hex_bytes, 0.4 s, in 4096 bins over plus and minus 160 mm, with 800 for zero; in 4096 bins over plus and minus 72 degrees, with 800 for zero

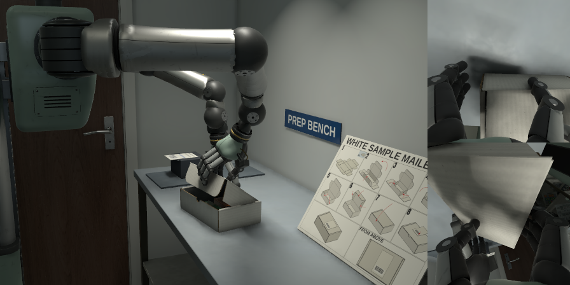R 11 385 1300, -41 88 25, -83 -25 -50, 74, tips 0 -45 145, 23 49 147, 0 47 147, -23 45 147. L 41 454 1429, 15 99 -4, 52 -11 -85, 110, tips 0 65 145, 23 -63 146, 0 -63 147, -23 -63 147. Base. Camera 1391, 0 21 98, 100 0 0

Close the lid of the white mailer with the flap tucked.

84D8198A78CF7FA7A48FD8008317FC8007EE7FF8007F17FF8007F18008018048068008008002028007FE7F4800800800800800800800800800800800800
